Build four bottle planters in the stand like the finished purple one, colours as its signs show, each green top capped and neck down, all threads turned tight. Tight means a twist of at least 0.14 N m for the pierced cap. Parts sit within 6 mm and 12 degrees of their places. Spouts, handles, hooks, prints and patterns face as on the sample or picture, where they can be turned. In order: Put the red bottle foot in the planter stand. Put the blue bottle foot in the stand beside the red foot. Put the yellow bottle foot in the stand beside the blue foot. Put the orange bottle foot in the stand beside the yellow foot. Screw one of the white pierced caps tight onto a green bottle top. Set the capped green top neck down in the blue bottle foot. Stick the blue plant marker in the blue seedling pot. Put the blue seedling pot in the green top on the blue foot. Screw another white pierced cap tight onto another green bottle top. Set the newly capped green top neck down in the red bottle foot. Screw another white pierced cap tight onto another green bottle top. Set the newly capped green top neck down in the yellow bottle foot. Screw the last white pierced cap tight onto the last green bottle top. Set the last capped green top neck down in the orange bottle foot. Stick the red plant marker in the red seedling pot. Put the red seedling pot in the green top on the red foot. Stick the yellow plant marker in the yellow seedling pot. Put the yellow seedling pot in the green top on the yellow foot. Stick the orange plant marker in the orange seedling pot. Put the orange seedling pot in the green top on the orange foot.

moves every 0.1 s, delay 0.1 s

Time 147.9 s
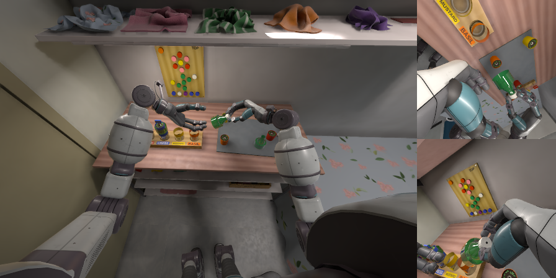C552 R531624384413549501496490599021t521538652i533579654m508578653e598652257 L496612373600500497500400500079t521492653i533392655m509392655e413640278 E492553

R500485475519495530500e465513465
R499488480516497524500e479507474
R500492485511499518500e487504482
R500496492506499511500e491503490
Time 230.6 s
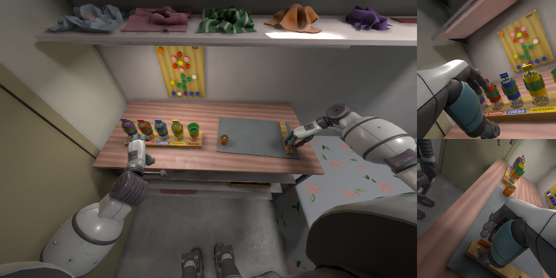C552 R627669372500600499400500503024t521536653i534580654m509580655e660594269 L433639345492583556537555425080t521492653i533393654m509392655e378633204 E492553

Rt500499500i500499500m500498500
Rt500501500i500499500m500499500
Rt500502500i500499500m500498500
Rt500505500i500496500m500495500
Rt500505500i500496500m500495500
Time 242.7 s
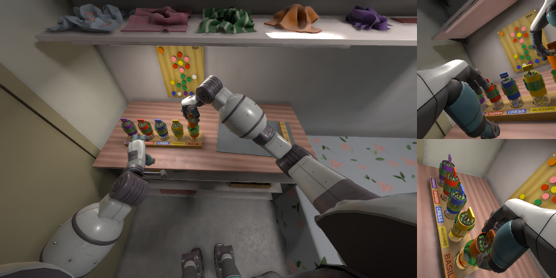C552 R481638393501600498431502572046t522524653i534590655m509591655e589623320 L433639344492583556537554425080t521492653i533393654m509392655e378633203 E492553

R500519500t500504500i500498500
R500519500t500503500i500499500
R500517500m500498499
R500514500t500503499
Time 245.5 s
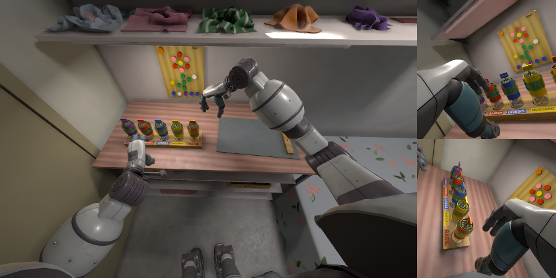C552 R508620390500600499420501560063t521516653i534600655m509599654e612613316 L433639344492583556537554425080t521492653i533393654m509392655e378633203 E492553

hold
hold
hold
hold
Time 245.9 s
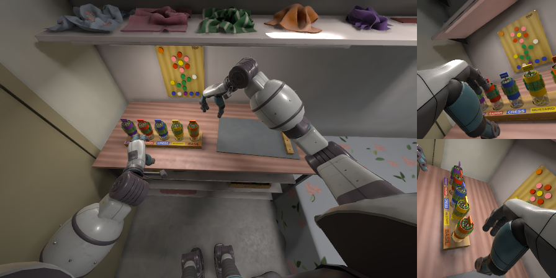C552 R508620390501600499420501560063t521516653i534600655m509599654e612613316 L433639344492583556537554425080t521492653i533393654m509392655e378633203 E492553

hold
hold
hold
hold
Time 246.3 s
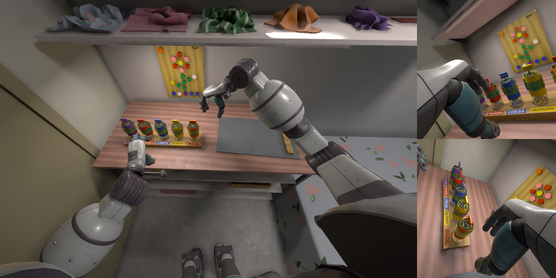C552 R508620390501600499420501560063t521516653i534600655m509599654e612613316 L433639344492583556537554425080t521492653i533393654m509392655e378633203 E492553

done
